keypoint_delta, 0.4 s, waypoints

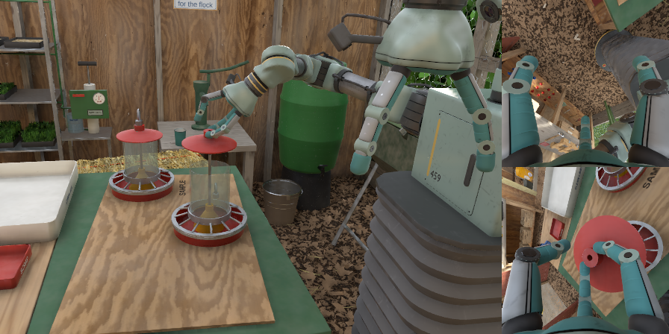R -95 310 1026, -71 70 0, 70 71 -1, 38, tips 0 -34 146, 20 11 148, -21 11 148. L 183 148 445, 0 100 0, -15 0 99, 142, tips 0 82 147, 71 -41 147, -71 -41 147. Base. Camera 616, 2 37 93, 100 -5 0

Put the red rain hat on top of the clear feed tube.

R501510501511511501490489501t500500500i482498493m519499493 L499501499500499500500499500 B500500500
